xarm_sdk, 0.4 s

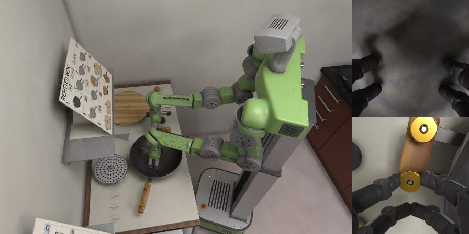R 552 -21 100, -1 0 -100, -35 94 0, 16, tips 18 -16 146, 18 16 147, -18 5 142, -18 -5 142. L 491 166 30, 0 0 -100, 13 -99 0, 71, tips 18 43 147, 18 -44 146, -18 -43 146, -18 43 146. Base. Camera 200 825 1327, 16 -61 -78, -96 -29 2
right.set_servo_cartesian([551.7, -20.8, 100.3, 180.0, -0.3, -159.4])
right.set_gripper_position(110)
right.move_thumb(18.1, -16.0, 146.3)
right.move_index(18.4, 16.3, 146.8)
right.move_middle(-18.4, 4.8, 141.9)
right.move_ring(-18.4, -5.1, 141.9)
left.set_servo_cartesian([490.6, 166.4, 30.4, -179.9, -0.2, 7.4])
left.set_gripper_position(477)
left.move_thumb(18.3, 43.2, 146.8)
left.move_index(18.4, -43.5, 146.4)
left.move_middle(-18.4, -43.0, 146.5)
left.move_ring(-18.4, 43.4, 146.4)
base.move(0.0, 0.0, 0.0)

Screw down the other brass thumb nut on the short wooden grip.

right.set_servo_cartesian([553.9, -24.1, 98.8, 179.9, -0.4, -170.4])
right.set_gripper_position(9)
right.move_thumb(18.9, 10.2, 132.8)
right.move_index(18.4, -23.5, 122.9)
right.move_middle(-18.4, -19.3, 126.9)
right.move_ring(-18.4, 19.1, 126.9)
left.set_servo_cartesian([486.4, 167.1, 17.0, -179.8, -0.1, 7.4])
left.set_gripper_position(481)
left.move_thumb(18.3, 43.1, 146.8)
left.move_index(18.4, -44.3, 146.5)
left.move_middle(-18.4, -41.4, 147.5)
left.move_ring(-18.4, 42.8, 147.6)
base.move(0.0, -0.1, 0.0)
